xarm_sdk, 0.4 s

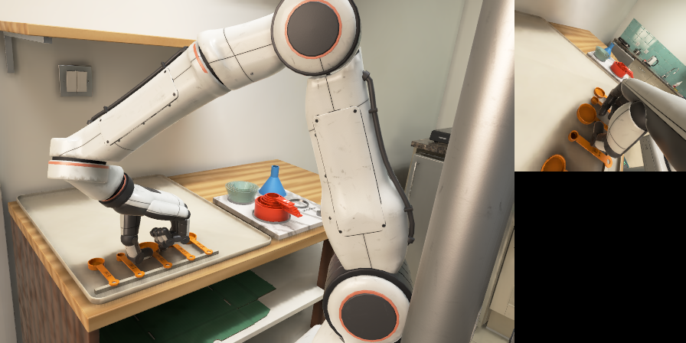R 501 33 893, 0 -13 -99, -2 -99 13, 5, tips 25 48 154, 25 86 157, 9 62 105, -14 57 94, -30 55 85. Base. Camera -110 490 1328, 60 -75 -30, -76 -64 9
arm.set_servo_cartesian([500.7, 32.8, 893.4, 172.6, -0.1, -1.0])
arm.set_gripper_position(31)
arm.move_thumb(24.7, 47.5, 154.3)
arm.move_index(25.4, 85.9, 156.6)
arm.move_middle(8.8, 61.7, 105.5)
arm.move_ring(-14.0, 57.2, 94.2)
arm.move_little(-30.2, 55.3, 84.8)
base.move(0.0, 0.0, 0.0)

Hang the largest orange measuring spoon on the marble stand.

arm.set_servo_cartesian([501.2, 32.7, 888.7, 172.7, -0.2, -1.0])
arm.set_gripper_position(32)
arm.move_thumb(24.6, 48.2, 154.3)
arm.move_index(25.3, 85.9, 156.6)
arm.move_middle(8.7, 61.9, 105.9)
arm.move_ring(-13.3, 57.2, 93.8)
arm.move_little(-29.4, 55.4, 84.4)
